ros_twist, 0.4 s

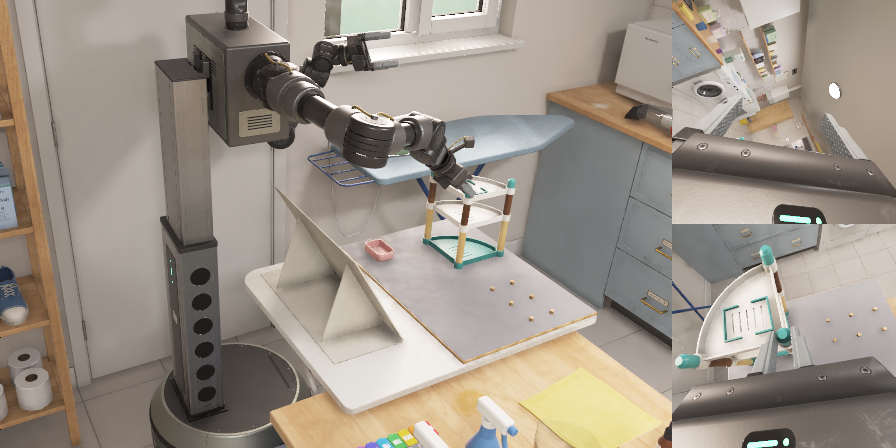R 506 -503 1151, 69 1 -72, 2 -100 0, 20. L 521 -29 1398, 76 -62 20, -46 -29 84, 110. Base. Camera -622 -1909 2010, 41 77 -48, 89 -44 4

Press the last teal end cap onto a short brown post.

right_twist: {linear: {x: -0.001, y: 0.001, z: -0.008}, angular: {x: 0.00, y: 0.00, z: 0.00}}
right_gripper: {position: 0.040}
left_twist: {linear: {x: 0.000, y: 0.000, z: 0.000}, angular: {x: 0.00, y: 0.00, z: 0.00}}
left_gripper: {position: 0.110}
cmd_vel: {linear: {x: 0.000, y: 0.000}, angular: {z: 0.000}}
